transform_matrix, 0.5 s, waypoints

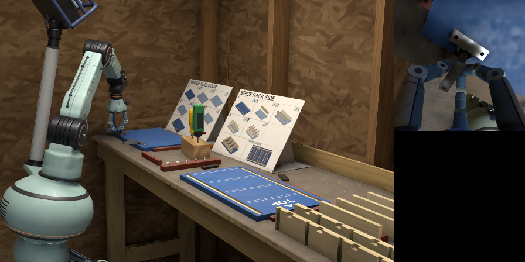R 318 467 51, 1 10 -100, 4 -99 -10, 14, tips 0 -20 147, 8 9 144, -9 9 144. Base. Camera -548 -1992 548, 46 87 -19, 88 -47 0
matrix: 0.999 0.037 0.011 0.318 0.035 -0.995 0.096 0.467 0.014 -0.095 -0.995 0.051; gripper: 0.014; thumb: 0.000 -0.020 0.147; index: 0.008 0.009 0.144; middle: -0.009 0.009 0.144
base: 0.000 0.000 0.000

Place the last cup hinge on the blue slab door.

matrix: 0.999 0.038 0.031 0.316 0.035 -0.995 0.096 0.468 0.035 -0.095 -0.995 0.049; gripper: 0.000; thumb: 0.000 -0.008 0.142; index: 0.003 0.002 0.140; middle: -0.006 0.003 0.142
